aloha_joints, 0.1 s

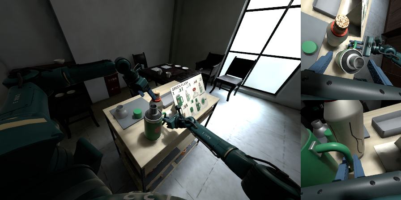R joints 62 -11 -85 38 -65 24 -58, 564 235 947, 26 83 -49, 95 -30 -1, 13. L joints 106 77 -99 110 99 -63 22, 484 313 1146, 41 -33 -85, -23 -94 25, 91. Torso joints 501. Base. Head 33 35. Camera 103 48 1446, 69 45 -58, 55 -84 0
[1.845, 1.341, -1.734, 1.913, 1.731, -1.098, 0.377, 0.82, 1.083, -0.193, -1.490, 0.661, -1.126, 0.423, -1.020, 0.12, 0.501, 0.000, 0.000, 0.000, 0.577, 0.613]

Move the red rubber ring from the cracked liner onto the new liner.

[1.852, 1.207, -1.730, 1.767, 1.745, -1.205, 0.499, 0.82, 1.082, -0.194, -1.488, 0.660, -1.125, 0.427, -1.023, 0.00, 0.501, 0.000, 0.000, 0.000, 0.577, 0.613]
